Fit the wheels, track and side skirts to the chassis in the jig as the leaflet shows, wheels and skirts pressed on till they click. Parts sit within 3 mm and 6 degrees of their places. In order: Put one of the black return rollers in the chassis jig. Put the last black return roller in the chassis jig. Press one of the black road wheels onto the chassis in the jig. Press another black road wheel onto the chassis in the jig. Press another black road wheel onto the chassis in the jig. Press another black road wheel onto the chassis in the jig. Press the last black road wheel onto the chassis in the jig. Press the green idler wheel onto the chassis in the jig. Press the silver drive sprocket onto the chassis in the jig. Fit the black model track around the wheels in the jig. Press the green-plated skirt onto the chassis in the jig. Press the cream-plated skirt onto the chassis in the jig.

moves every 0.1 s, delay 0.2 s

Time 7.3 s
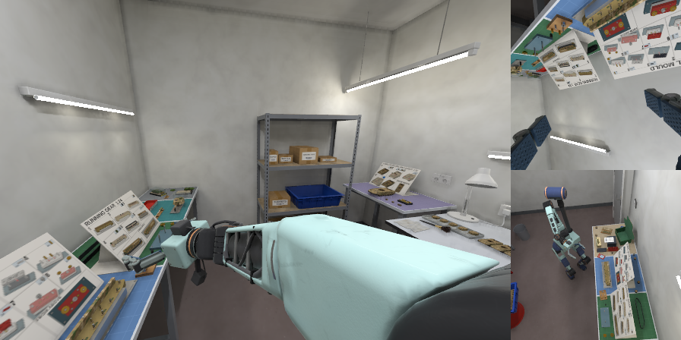C513 R430573354415529545457511411138e524515253 E450513

hold
E500495
E500482
E500461
E500438
E500415
E500394
E513386
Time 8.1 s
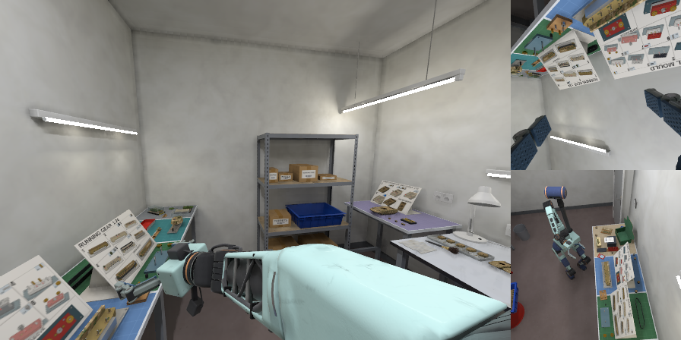C502 R430577354415529545457511411138e524520253 E450503

E564421
E616458
E654486
E673496
E666513
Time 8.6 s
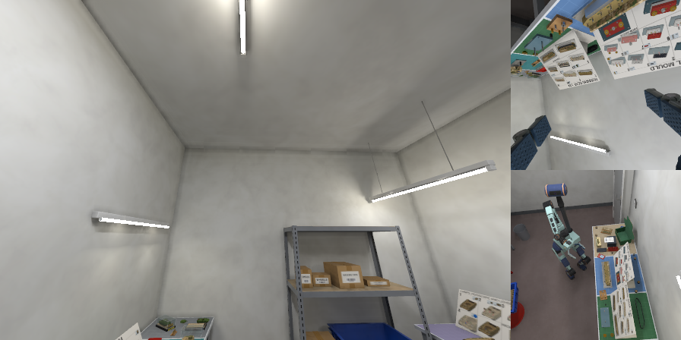C477 R459587370427529562438511422138e529529251 E462478

E610570
E556621
E519649
E506651
E502641
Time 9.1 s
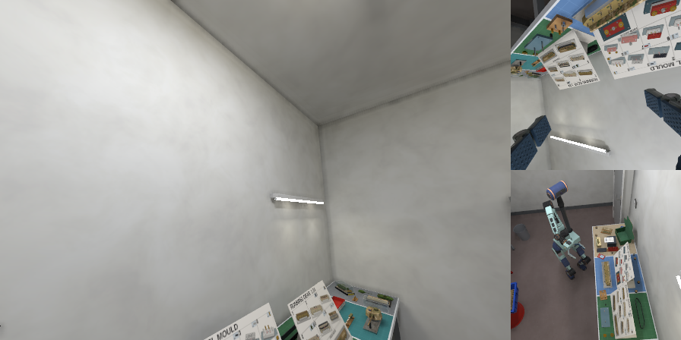C490 R564582360487529595402511483138e536524224 E505491

E500626
E500607
E500584
E500559
E500535
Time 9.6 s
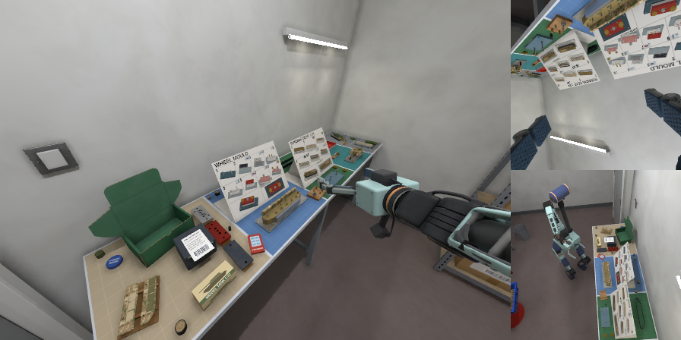C533 R566565360489529595402511485138e536507224 E506534

hold
hold
hold
hold
hold
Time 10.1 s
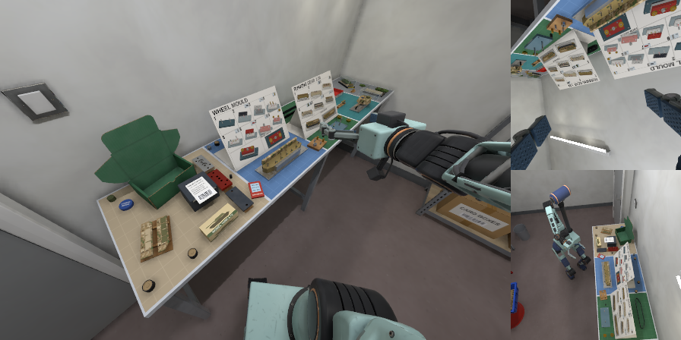C545 R566561362489529595402511485138e536503227 E506546

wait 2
R500497500e500497500
R500491500e500491500
R500484500e500484500
R500479500e500480499
R500475500e499480498
R500476500e499481498
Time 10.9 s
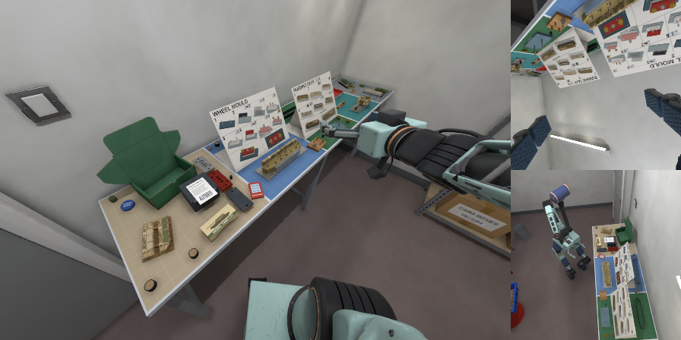C545 R566560362489528595402511485138e536503227 E506546

R500478500e500481499
R500480500e500480500
R500480500e500479500
R500480500e500479500
R500481500e500479501
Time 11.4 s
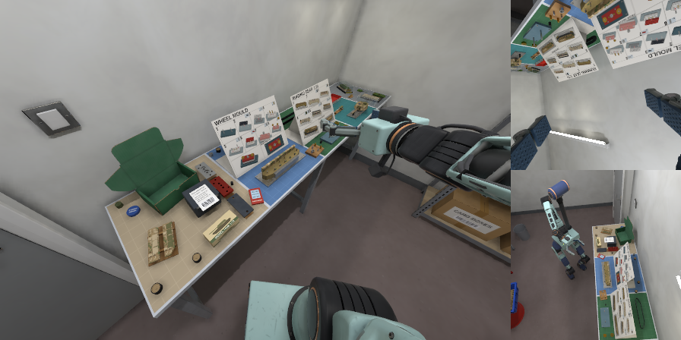C545 R566559362489529595402511485138e535503226 E506546

R500480500e500480500
R500480500e500480500
R500480500e500480500
R500481500e500480500
R500482500e501479501
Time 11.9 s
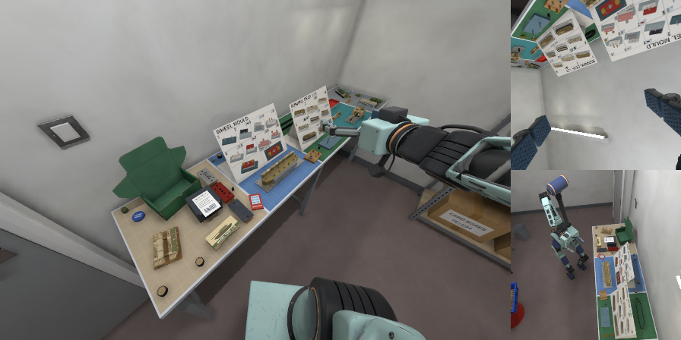C545 R566559362489529595402511485138e535503226 E506546

R500488500e501480504
R500494500e501488503
hold
hold
hold
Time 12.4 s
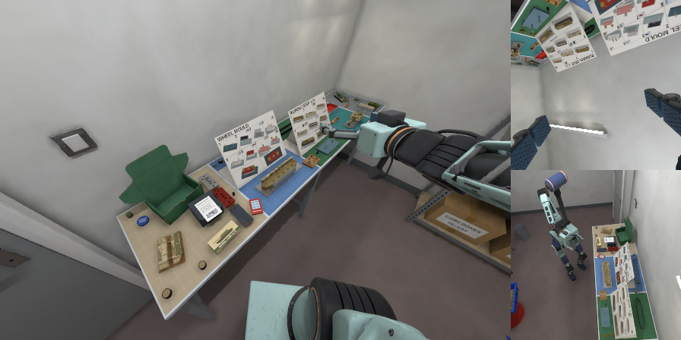C545 R566561362489529595402511485138e536503227 E506546

hold
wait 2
R502498502500502502500
R505496504500504505500
R508494507500505508500
R511492509501507511500
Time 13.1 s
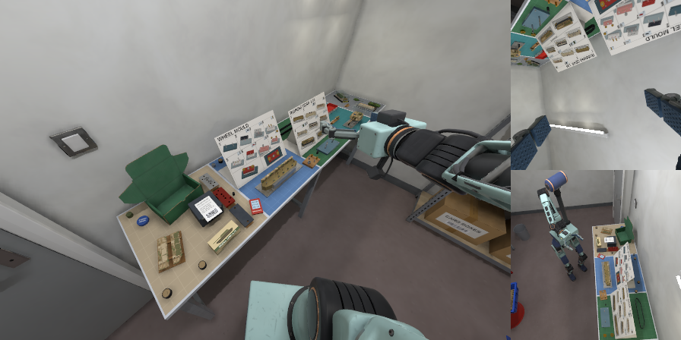C545 R567560363490528595401510486138e536503227 E506546

R514490510501509514500
R516488511501511517500
R518488513501513520500
R521488514502515523500
R524488514503517526500
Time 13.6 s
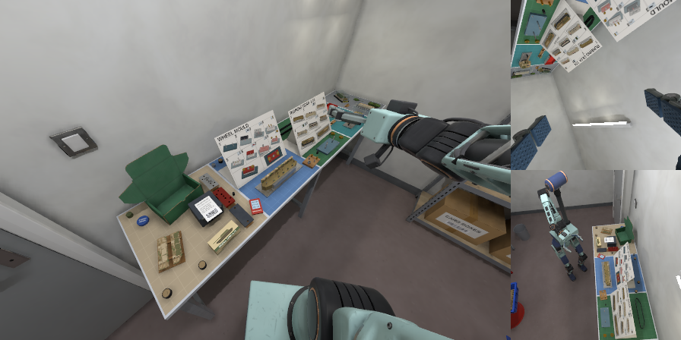C545 R573556368497526597401486501138e537502230 E506546

R526489513503518529500
R527491512504519532500
R528493512506521536500
R526495512507522538500
R524497511507522540500
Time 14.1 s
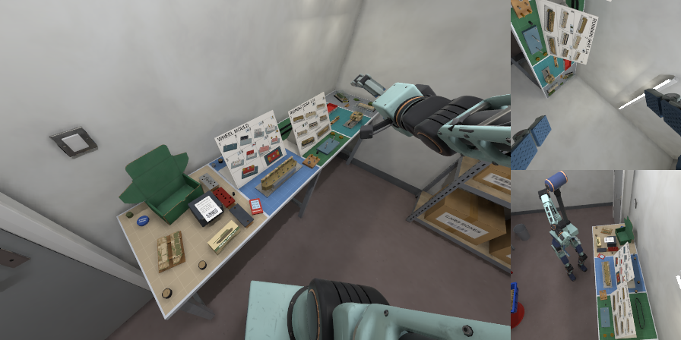C545 R586550375515525596427437528138e538500236 E506546

R522499510508523541500
R519502510509524543500
R515505511510524545500
R510507511511525546500
R505511511511525545500
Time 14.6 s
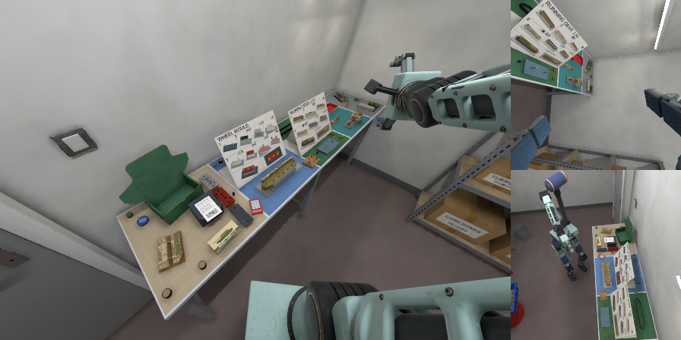C545 R599549382533532589508405531138e541499245 E506546

R500516511510525545500
R495521511509525545500
R492526511507524542500
R490532510506525539500
R488536509504525537500
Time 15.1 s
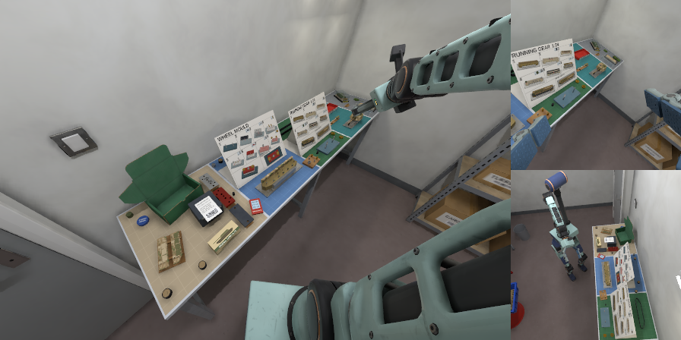C545 R600556388538549579585448491138e540498256 E506546

R487538507503525535500
R486538505502525532500e498504526
R485538504501526530500
R483536504501526529500
R486535502500525526500
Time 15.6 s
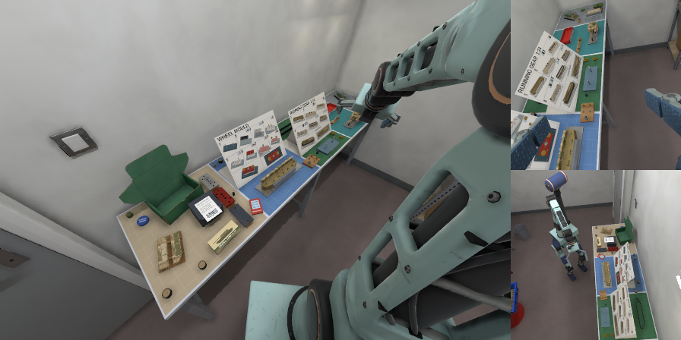C545 R594576392532568566583514446138e541500270 E506546

R485533501499524524500
R483530501499524522500
R484527500499522520500e501506518
R486524500498520518500e502506516
R488522499498519516500e501506515
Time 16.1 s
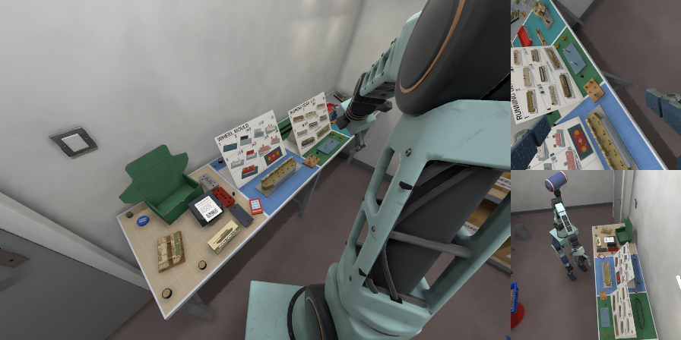C545 R585595394523582552534544417138e539503283 E506546

R487520499498517514500e500505513
R488516499498515511500
R490514499498512509500
R492511500499509508500
R495508500499507506500
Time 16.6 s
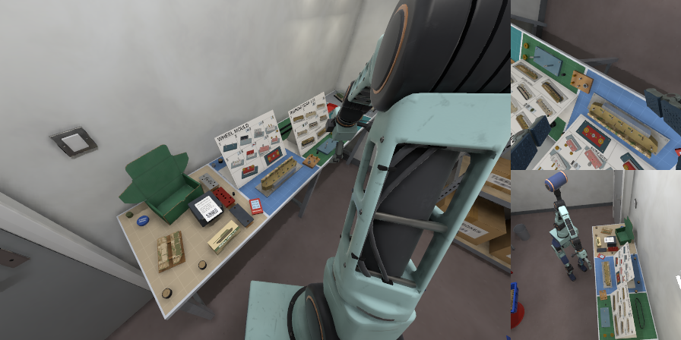C545 R578607393514589543489544411138e539506291 E506546

R497505499499505503500
hold
R499501500500501501500
hold
hold
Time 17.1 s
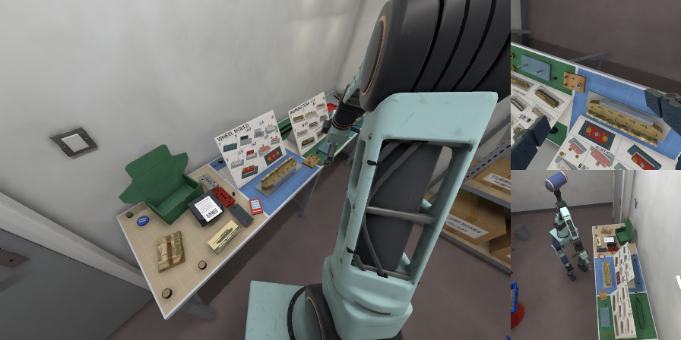C545 R576610393511591539475541412138e538507294 E506546

hold
R500487500500500500460
R500472500500500500460
R500455500500499500460
R500446500500499500460
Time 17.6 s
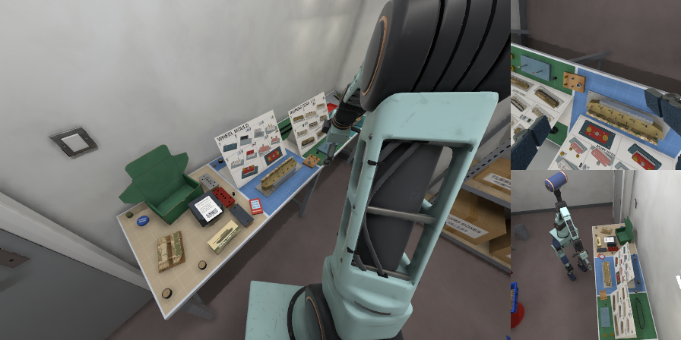C545 R575609393511591539474541412135e538507293 E506546

R500440501500500500460
R499439501500500500460
R499439502500500500460
R500444502501502502460
R501464504508507511500
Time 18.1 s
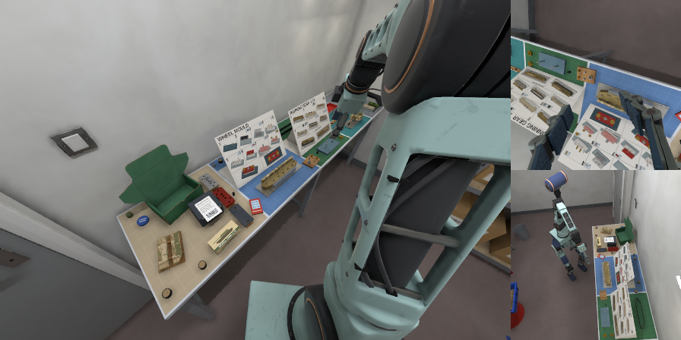C545 R575579393511591540474541413068e538503285 E506546

R501485507515512520500
R502495507518515524500
R501497507519516525500
R500498507519516525500
R501498507519516525500
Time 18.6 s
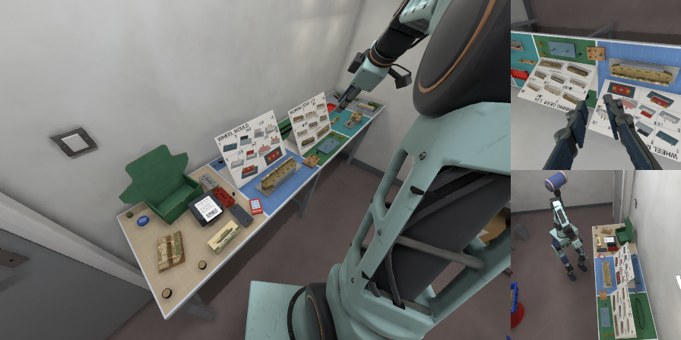C545 R576562396496583555450546427028e541501278 E506546

R502499507519515524500
R503499507519515524500
R503500507518516525500
R503499506517515523500
R503499504514512518500
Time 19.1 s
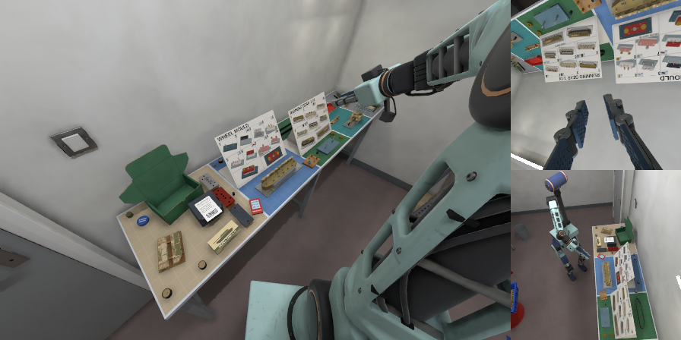C545 R576561400483553583414533462028e543500270 E506546

R503499503509509512500
R501499502505505506500
R499500501502501502500
hold
hold
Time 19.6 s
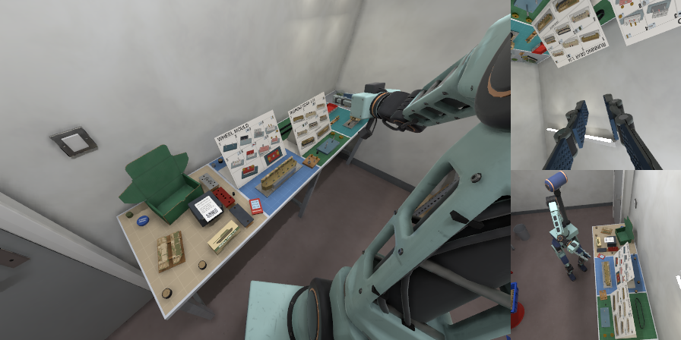C545 R577561402489529595402512485028e543500270 E506546

hold
B501499501
B502497502
B503494504
B505492506
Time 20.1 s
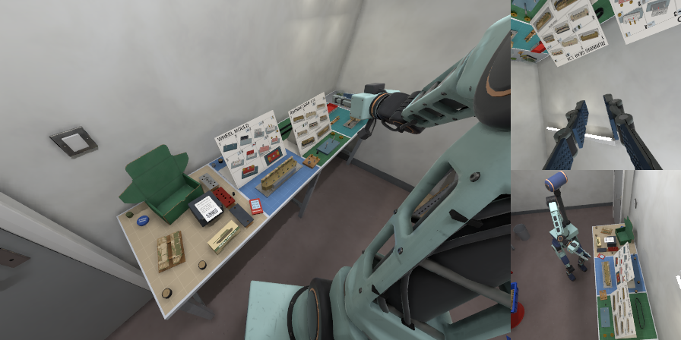C545 R577561402488528595402511485028e543500270 E506546

B507490508
B508488510
B509486512
B510484513
B512482514
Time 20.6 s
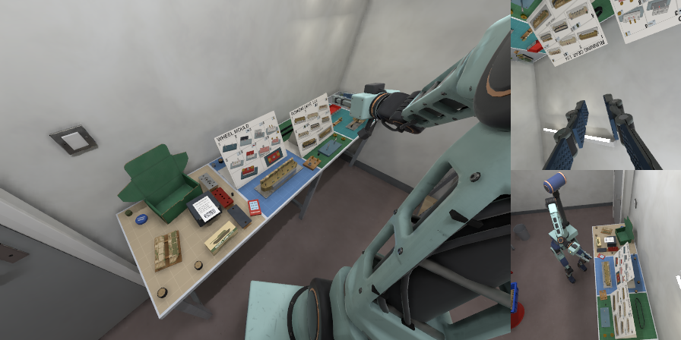C545 R577561402488528595402511485028e543500270 E506546

R501500500 B513480516
B515478518
B516477519
B517475521
B518473522
